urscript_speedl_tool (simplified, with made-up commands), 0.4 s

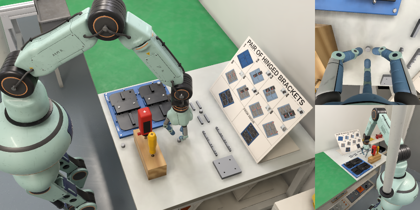R 77 1076 829, 0 100 0, 99 0 -12, 28, tips 0 -22 147, 19 11 146, -19 11 146. Base. Camera 1927, 0 74 67, 100 1 0

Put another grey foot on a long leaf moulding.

speedl(in_tool([-0.004, 0.005, 0.033, 0.00, 0.00, 0.00]), a=5)
rq_move(205)
set_thumb([0.000, 0.000, 0.000])
set_index([0.000, 0.000, 0.000])
set_middle([0.000, 0.000, 0.000])
set_base([0.000, 0.000, 0.000])
